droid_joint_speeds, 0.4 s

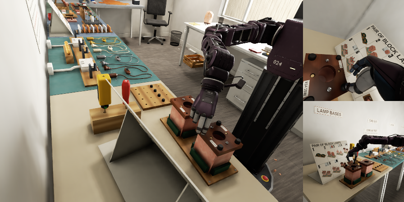R joints 85 15 -87 62 73 -55 21, 649 18 151, -1 0 -100, 86 50 -1, 28, tips 13 19 105, 19 60 106, 5 60 105, -8 34 55, -18 33 50. Torso joints 626. Base. Camera 1048 235 519, -53 -63 -57, -81 58 10

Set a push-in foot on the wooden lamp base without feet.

[0.11, 0.37, -0.03, 0.40, 0.10, -0.06, 0.02, 0.66, 0.000, -0.002, 0.000, 0.000, 0.000, 0.000, 0.000, 0.000, 0.000, 0.000, 0.000, 0.000, 0.000, 0.000, 0.000, -0.009, 0.000, 0.000, 0.000]
